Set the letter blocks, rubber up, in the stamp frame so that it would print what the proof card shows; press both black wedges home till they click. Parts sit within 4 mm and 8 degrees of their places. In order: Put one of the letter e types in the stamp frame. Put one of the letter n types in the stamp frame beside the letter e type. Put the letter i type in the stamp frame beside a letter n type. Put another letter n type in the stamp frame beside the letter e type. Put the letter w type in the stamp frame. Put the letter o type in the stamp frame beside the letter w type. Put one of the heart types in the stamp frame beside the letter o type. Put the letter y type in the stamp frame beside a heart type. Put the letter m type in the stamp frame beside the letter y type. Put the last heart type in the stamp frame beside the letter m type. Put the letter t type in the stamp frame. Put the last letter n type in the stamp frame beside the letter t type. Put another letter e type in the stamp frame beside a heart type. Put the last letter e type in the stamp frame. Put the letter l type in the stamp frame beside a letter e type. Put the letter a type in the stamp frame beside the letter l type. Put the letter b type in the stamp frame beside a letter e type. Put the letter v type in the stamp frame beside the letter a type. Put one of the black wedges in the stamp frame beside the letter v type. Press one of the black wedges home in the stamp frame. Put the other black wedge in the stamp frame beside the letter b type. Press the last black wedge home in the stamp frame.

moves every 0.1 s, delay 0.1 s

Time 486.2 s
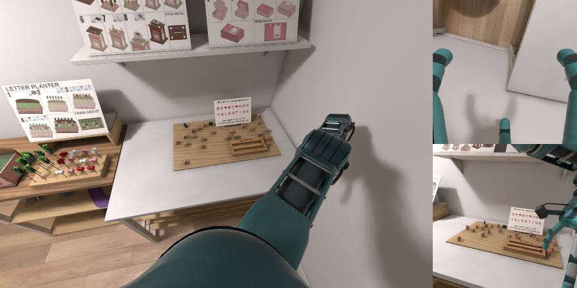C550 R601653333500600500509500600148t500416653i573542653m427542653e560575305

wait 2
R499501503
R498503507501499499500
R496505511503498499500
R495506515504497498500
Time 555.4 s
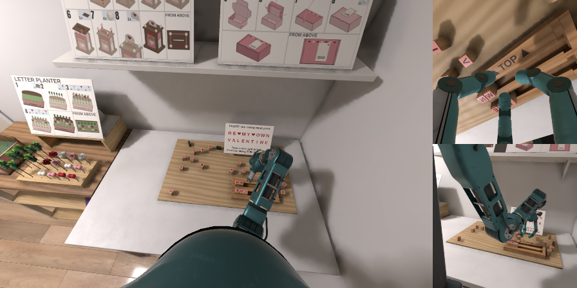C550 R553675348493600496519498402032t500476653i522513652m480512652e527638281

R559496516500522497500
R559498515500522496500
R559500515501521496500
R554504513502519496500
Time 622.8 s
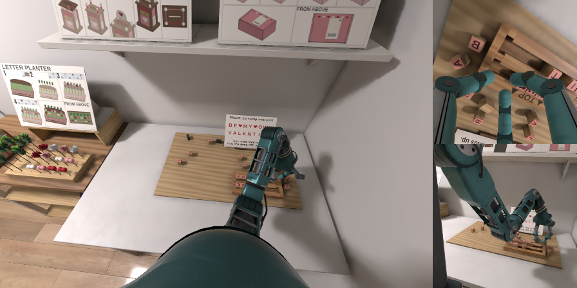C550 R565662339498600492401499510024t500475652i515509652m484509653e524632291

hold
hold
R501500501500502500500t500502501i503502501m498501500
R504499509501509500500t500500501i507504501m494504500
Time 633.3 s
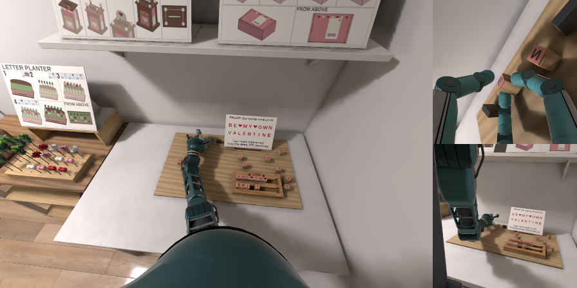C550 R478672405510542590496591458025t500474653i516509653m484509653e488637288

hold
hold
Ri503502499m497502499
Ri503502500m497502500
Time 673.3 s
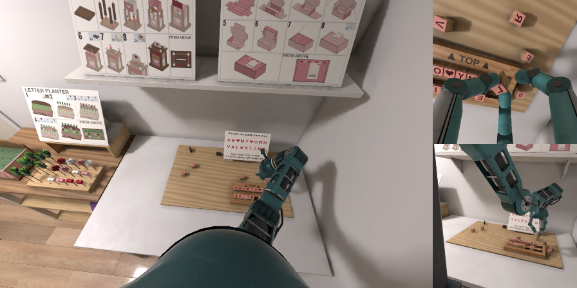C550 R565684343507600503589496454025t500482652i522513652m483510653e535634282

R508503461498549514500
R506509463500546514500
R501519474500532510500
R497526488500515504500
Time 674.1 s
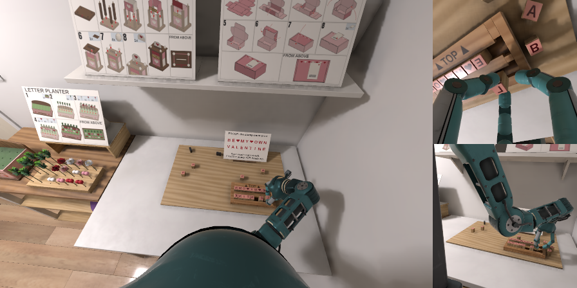C550 R566695327488599504540509409025t500482652i522513652m483510653e529643266

hold
hold
hold
R499501501501499500500
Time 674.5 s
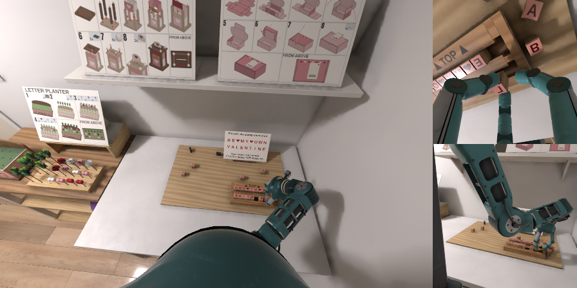C550 R566695327488599505541509409025t500482652i522513652m483510653e529643266

R498503500501498500500
R499503499501498500500
R500503500
R500502500499500500500
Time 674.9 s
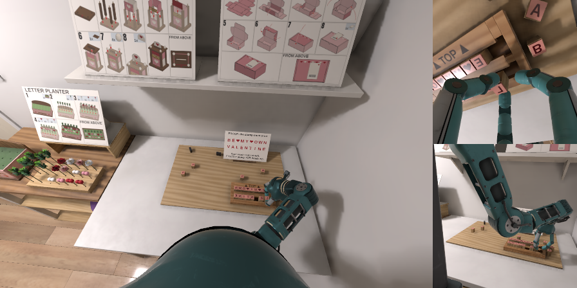C550 R565696327488599505542510410025t500482652i522513652m483510653e529643266

R500502500498500500500
R499503501495500501500
R499504502493500501500
R498504503493500501500
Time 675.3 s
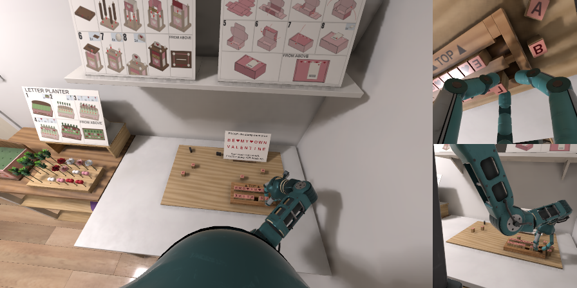C550 R565697328487599498542503410025t500482652i522513652m483510653e530642268

R497505503495500500500
R496503502497500500500
R495501501
R494500500
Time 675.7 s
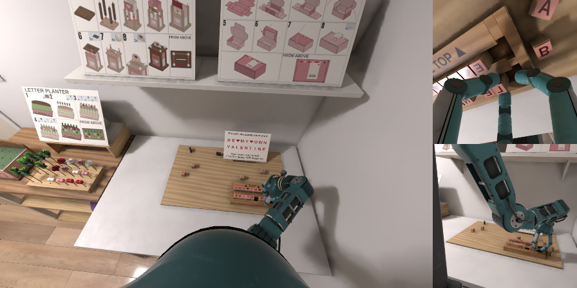C550 R563699328487599494542500409025t500482652i522513652m483510653e531641270

R494500500
R494500500
R494500501
R495500501
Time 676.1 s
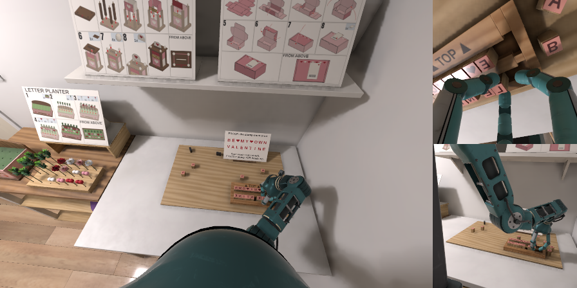C550 R561699329487599494542500409025t500482652i522513652m483510653e529642270

R495500501
R494500500
R494500500
R496500500
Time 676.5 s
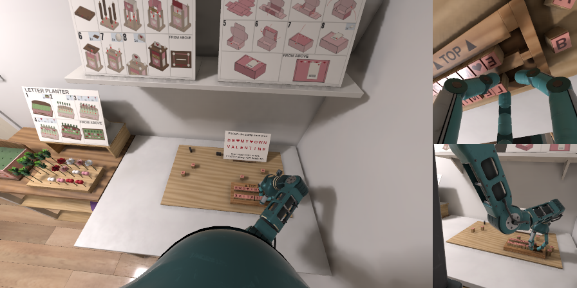C550 R558699329487599494542500409025t500482652i522513652m483510653e527643269

R498500500
hold
hold
Rt500496500m498501500
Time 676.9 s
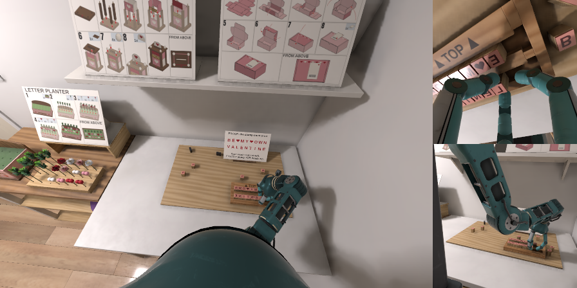C550 R558699329487599494542500409025t500482652i522513652m483510653e527643269

Rm497502500
Rt500496499m496502500
Rt500497499
Rt500499500m499500500
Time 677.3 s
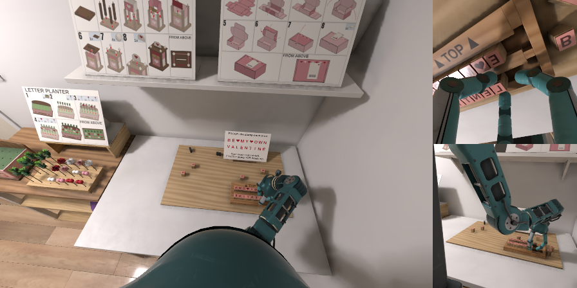C550 R558699329487599494542500409031t500477651i522513652m479512653e527643269

Rt500500501
Rt500501501
Rm500500499
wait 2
R500493500
R503485502499502500500
R518482507498514497500
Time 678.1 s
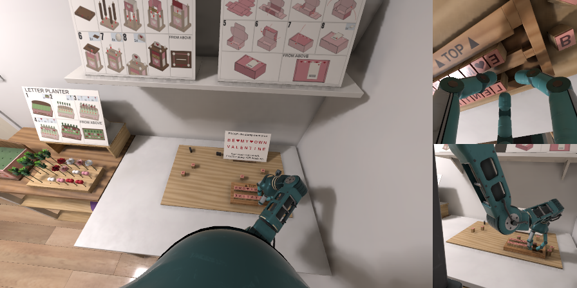C550 R558697329487599494542500409030t500478653i522513652m480512652e527643269

R534484513497528493500
R545488517498536492500
R548492519500538492500
R546497517503536492500
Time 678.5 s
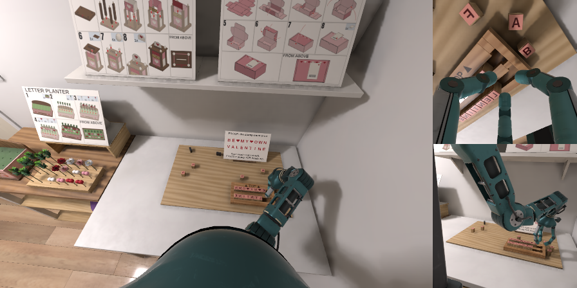C550 R573690335493600495501495400030t500478653i522513652m480512652e532639274

R538502514504529493500
R523505508503517495500
R508507503
R500506500
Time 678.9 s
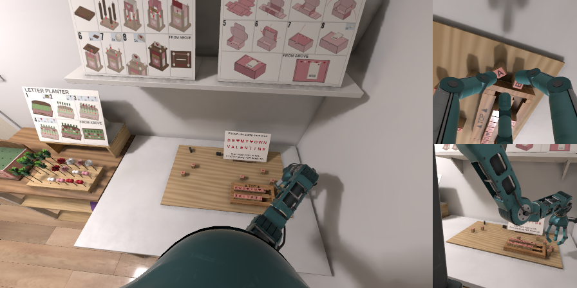C550 R587691340499600500467500406030t500478653i522513652m480512652e535637276

hold
hold
hold
R499508500t500496500m498501500
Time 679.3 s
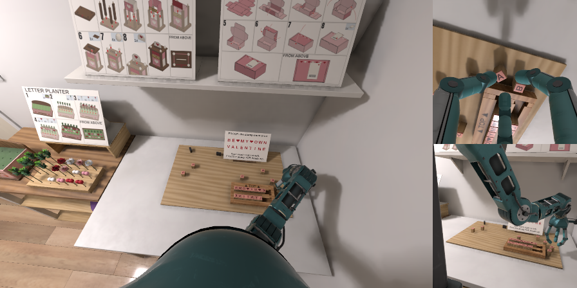C550 R587692340500600500467500406030t500478653i522513652m480512652e534637276

R499516499
R499519499t500497500
R500516500
R500512500
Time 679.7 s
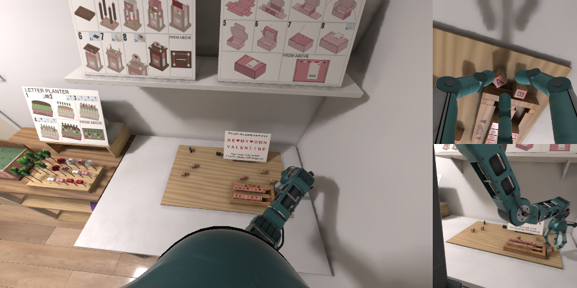C550 R586700339500600500467500406034t500475653i522513652m478513652e534637276

R500507500
R500503500
R500501500
hold
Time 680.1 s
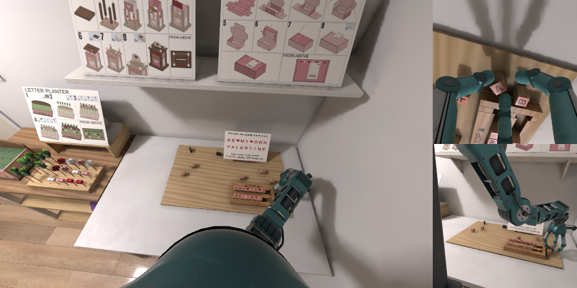C550 R586702339500600500467500406034t500475653i522513652m478513652e534637276

hold
Rt500505501m503498501
hold
Rt500506500
Rt500504499m504497499
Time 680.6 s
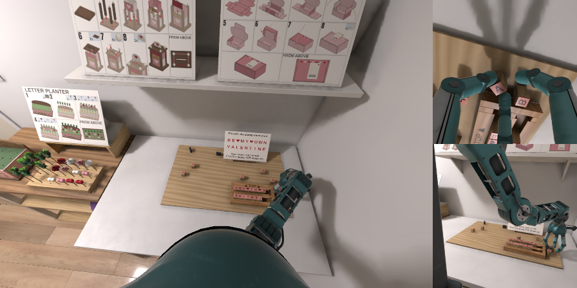C550 R586702339500600500467500406028t500480653i522513652m481511653e534637276

Rm504498499
hold
Rt500502499m505497499
Rt500503499
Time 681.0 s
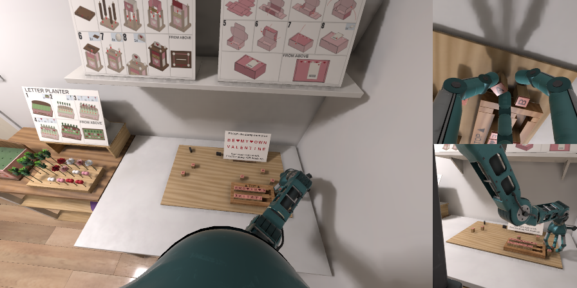C550 R586702339500600500467500406026t500481653i522513652m483510653e534637276

Rt500504499
Rt500505498m505497498
Rt500506498m506496498
Rt500506498m507496497
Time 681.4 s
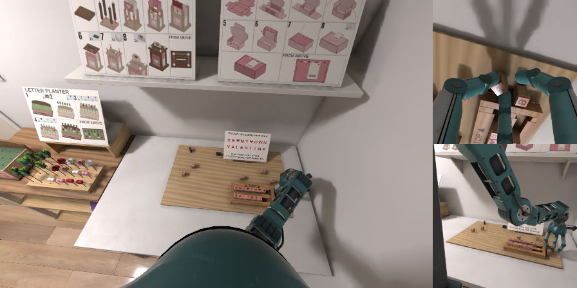C550 R586702339500600500467500406025t500482653i522513652m483510653e534637276

R500498500
R500492500
R499484499500499500500
R495475496500495501500
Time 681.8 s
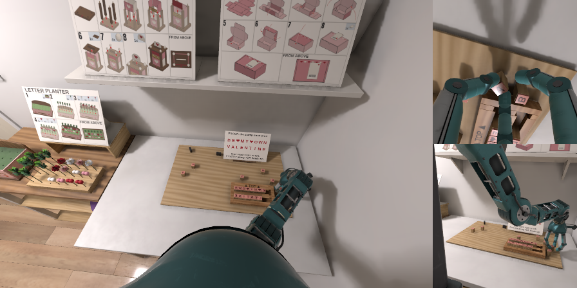C550 R586697339500600500468500405025t500482653i522513652m483510653e534638275

R488469493500488502500
R475472486500475501500
R463480479500463500500
R458491476502458499500
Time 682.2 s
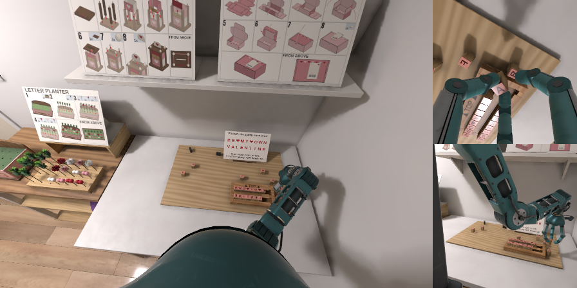C550 R574686332500600501509501400025t500482653i522513652m483510653e530641270

R460501477504460498500
R473513486503474499500
R487521495500489501500
R495519500
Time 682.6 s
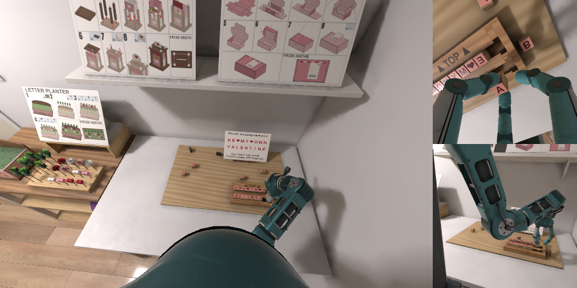C550 R565691328501600504539504408025t500482653i522513652m483510653e524645264

R498513501
R499506500
hold
hold
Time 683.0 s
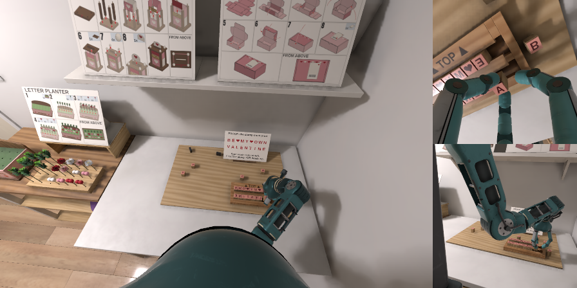C550 R564694327500600504540503408025t500482653i522513652m483510653e524646264

hold
R500500500501500500500
R499502501501499500500
R498503500502498500500
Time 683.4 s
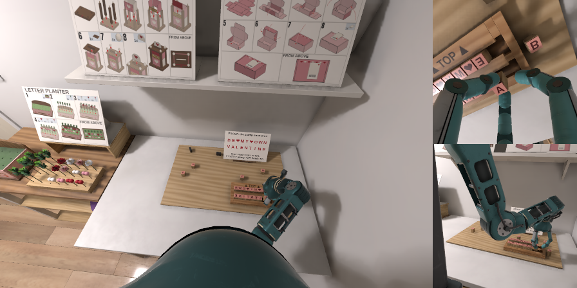C550 R564695327500600505540504408025t500482653i522513652m483510653e523646263

R499503500
R499503500
R500502500499500500500
R500502499497500500500
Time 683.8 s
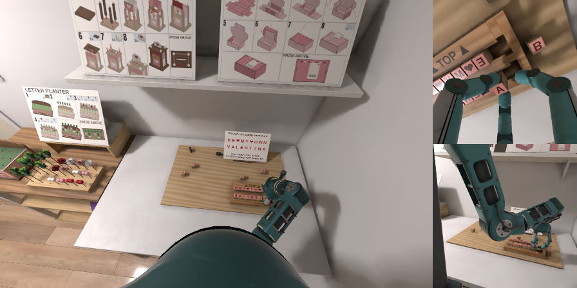C550 R564696328500600506541505409025t500482653i522513652m483510653e523646263

R500503501495500500500
R499505503493500501500
R498505503493500501500t500500499m502499499
R498504503495500500500m503498498
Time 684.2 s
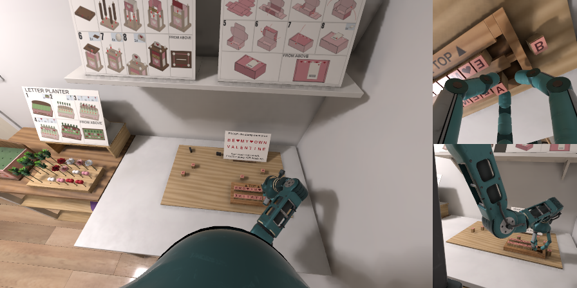C550 R563698328499600497541497409025t500482653i522513652m483510653e525644267

R498503502497500500500t500500499
Rt500502499m504498498
Rt500503499m505497498
Rt500505499m506497498
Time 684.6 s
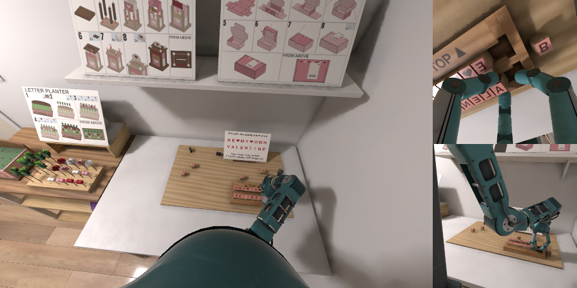C550 R563698328499600494541495409026t500481653i522513652m484509653e525644268

Rt500500499m498501500
Rt500496500m497502500
Rt500496499
Rt500495500m497502500
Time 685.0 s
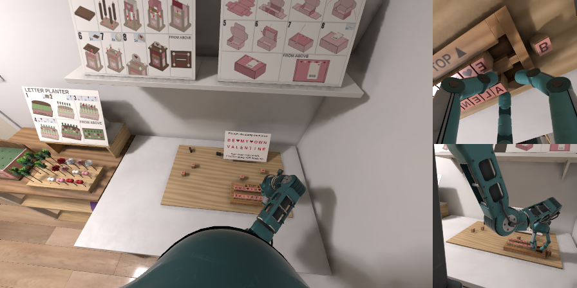C550 R563698328499600494541495409029t500478652i522513652m481511653e525644268

Rt500499500m498501500
Rt500501501
Rt500502500
Rt500502500
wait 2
R500493500
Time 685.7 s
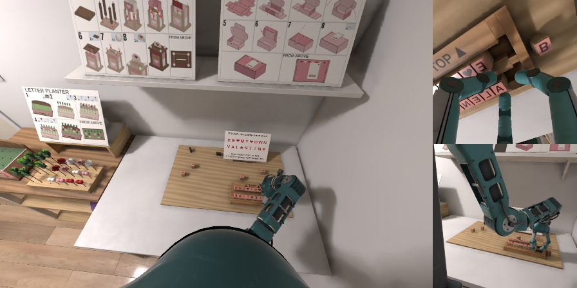C550 R563698328499600494541495409030t500478652i522513652m479512653e525644268

R502485500499500499500
R516481504498499490500
R530482509496498479500
R536490511494497473500
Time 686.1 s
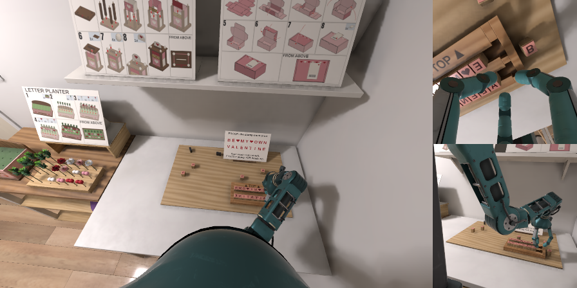C550 R570691330514599491541486410030t500479652i522513652m479512653e526643270

R534499510493496473500
R521505505495496482500
R507506501
R500505499500500499500
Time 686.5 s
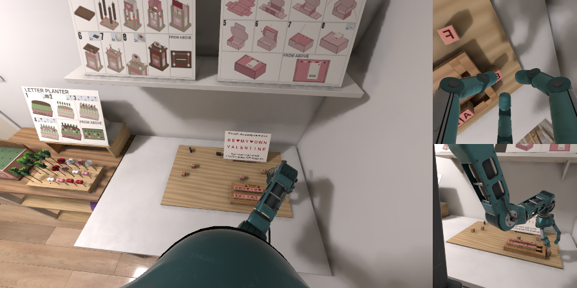C550 R580692332540591486539469413030t500479652i522513652m479512653e524642273

hold
hold
hold
R503508499t500496500m498501500
R506515498
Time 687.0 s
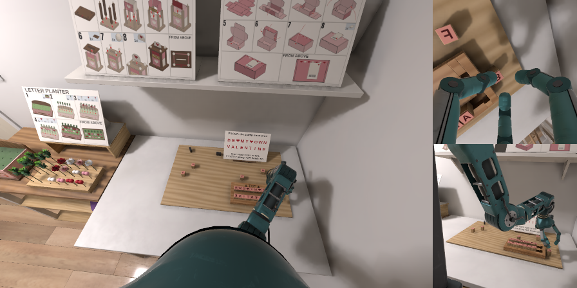C550 R580693332540591486539469413030t500478652i522513652m479512653e524642273

R506517498
R504515499
R502511499
R500506500
